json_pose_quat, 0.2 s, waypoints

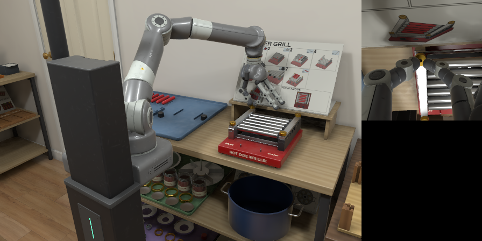R 644 -153 136, 6 1 -100, -4 -100 -1, 4, tips 0 -15 176, 30 122 159, 0 12 177, -30 122 159. Base. Camera -592 -725 620, 72 58 -39, 61 -79 -5
{"arm": {"position": [0.644, -0.153, 0.136], "rotation": [0.003, -0.999, 0.021, -0.031], "gripper": 0.004, "thumb": [0.000, -0.015, 0.176], "index": [0.030, 0.122, 0.159], "middle": [0.000, 0.012, 0.177], "ring": [-0.030, 0.122, 0.159]}, "base": [0.000, 0.000, 0.000]}

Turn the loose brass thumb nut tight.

{"arm": {"position": [0.644, -0.152, 0.130], "rotation": [0.007, -0.983, 0.178, -0.029], "gripper": 0.006, "index": [0.030, 0.126, 0.156], "middle": [0.000, 0.013, 0.178], "ring": [-0.030, 0.125, 0.156]}}
